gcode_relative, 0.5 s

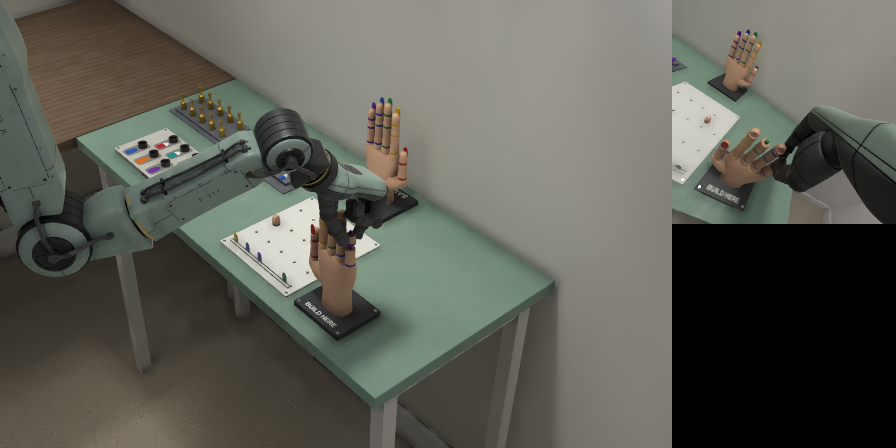R 558 -40 186, 2 -2 -100, 98 20 2, 1, tips 19 42 148, 21 72 150, 9 54 75, -13 51 68. Base. Camera 74 -1067 1066, 32 73 -60, 91 -41 0

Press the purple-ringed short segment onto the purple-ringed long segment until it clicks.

G91 G1 X-0.1 Y0.0 Z-8.3 A-0.3 B0.3 C0.5 S0.0
